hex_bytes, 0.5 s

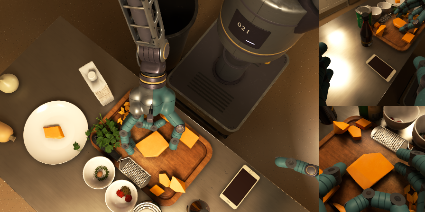R -22 1059 137, -3 71 -71, -100 1 5, 118, tips 0 -77 231, 37 69 235, 0 69 236, -37 -35 156. L 374 895 -60, -83 55 0, -1 -1 100, 202, tips 0 120 232, 37 -117 234, 0 -117 234, -37 -117 234. Camera 1109, 0 97 25, 100 -1 0

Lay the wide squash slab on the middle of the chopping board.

80080080080080080049A8006D47F78008008008008D57F8800800800800800800800800800000800800800800800800800800800800800800
